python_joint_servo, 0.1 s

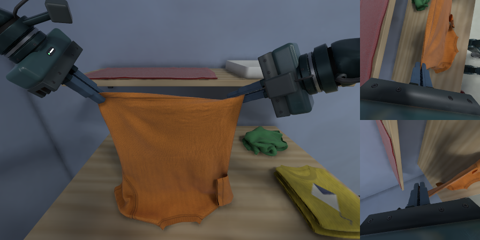R joints 132 66 -95 127 -79 49 -65, 422 -124 1119, 61 61 -50, -34 -37 -86, 3. L joints 139 61 -99 112 118 -74 -42, 424 182 1121, 45 -43 -78, -86 1 -51, 3. Torso joints 265. Base. Head 0 28. Camera 121 0 1221, 88 0 -47, 0 -100 0
right.servo_j([2.297, 1.153, -1.667, 2.220, -1.377, 0.856, -1.140])
right.gripper.move(0.003)
left.servo_j([2.422, 1.066, -1.734, 1.957, 2.052, -1.285, -0.736])
left.gripper.move(0.003)
torso.move(0.265)
base.move(0.000, 0.000, 0.000)
head.move(-0.002, 0.487)

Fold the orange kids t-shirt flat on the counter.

right.servo_j([2.285, 1.151, -1.672, 2.219, -1.389, 0.847, -1.142])
left.servo_j([2.412, 1.070, -1.737, 1.965, 2.037, -1.270, -0.738])
left.gripper.move(0.000)
head.move(-0.002, 0.490)
